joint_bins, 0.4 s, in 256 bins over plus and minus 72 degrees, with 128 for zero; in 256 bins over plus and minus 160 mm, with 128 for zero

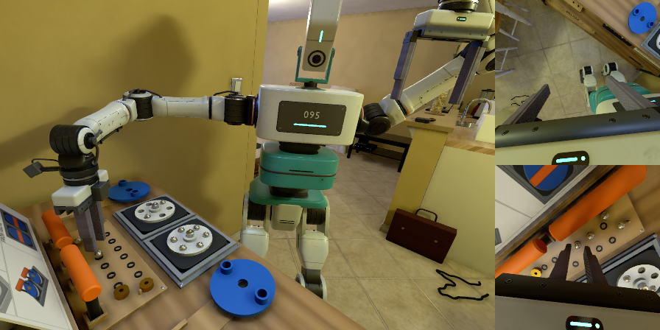R joints 93 81 -99 85 -89 84 -91, 415 -544 861, 0 0 -100, -100 -9 0, 28. L joints 156 44 -105 97 143 -115 60, 294 220 1249, 0 0 -100, 0 -100 0, 128. Torso joints 326. Base. Camera 866 -182 1272, -93 0 -37, -3 100 7

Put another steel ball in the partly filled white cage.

128 127 128 126 129 128 128 56 128 128 128 128 128 128 128 255 128 128 128 128
